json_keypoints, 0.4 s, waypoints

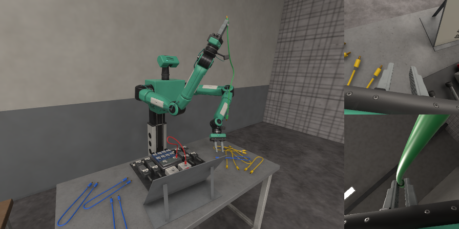R 726 -40 925, 32 30 90, -53 84 -10, 12. L 689 64 136, 54 -33 -78, -52 -86 0, 32. Base. Camera 1347 -788 706, -79 53 -29, 56 83 1
{"right": {"points": [687.1, -76.3, 816.9, 734.2, -53.5, 926.2, 717.1, -26.3, 923.1]}, "left": {"points": [624.0, 103.4, 229.0, 675.2, 41.7, 135.9, 702.0, 86.2, 135.7]}, "base": [0.0, 0.0, 0.000]}

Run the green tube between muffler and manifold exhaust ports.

{"right": {"points": [687.2, -76.4, 817.1, 730.9, -48.4, 925.7, 720.3, -31.5, 923.8]}, "left": {"points": [624.1, 103.4, 228.9, 675.2, 41.7, 135.9, 702.1, 86.2, 135.6]}, "base": [-0.1, 0.2, 0.000]}
